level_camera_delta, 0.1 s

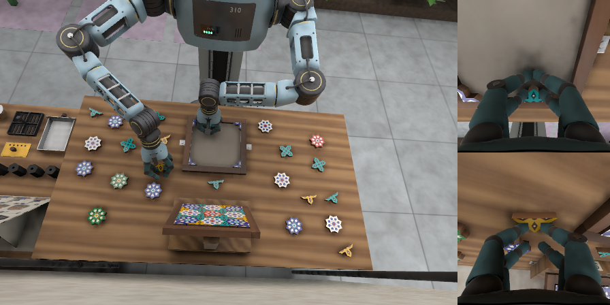R -173 873 318, 10 93 -36, 96 0 27, 14, tips 19 -14 131, 19 17 131, -19 15 131, -19 -15 131. L -8 873 504, 0 100 0, -100 0 3, 0, tips 19 5 131, 19 -8 130, -19 -15 130, -19 15 131. Base. Camera 897, 7 91 42, 100 -8 0

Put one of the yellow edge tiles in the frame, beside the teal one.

R500501500500500500502t500498500i500501500m500496501r500504501 L500501500500500500500t500503500i500499500m500502500r500498500 B500500500
